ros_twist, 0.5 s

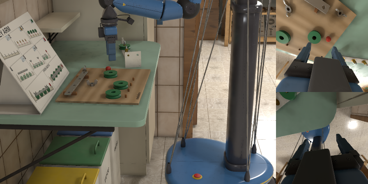R 271 -177 130, 0 0 -100, -4 -100 0, 94. L 453 293 89, 0 -1 -100, 25 -97 1, 72. Base. Camera 176 1997 597, 9 -93 -36, -100 -9 -2

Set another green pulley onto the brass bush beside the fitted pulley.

right_twist: {linear: {x: 0.000, y: 0.000, z: 0.000}, angular: {x: 0.00, y: 0.00, z: 0.00}}
right_gripper: {position: 0.094}
left_twist: {linear: {x: 0.002, y: 0.056, z: -0.063}, angular: {x: 0.01, y: -0.01, z: 0.00}}
left_gripper: {position: 0.072}
cmd_vel: {linear: {x: 0.000, y: 0.000}, angular: {z: 0.000}}
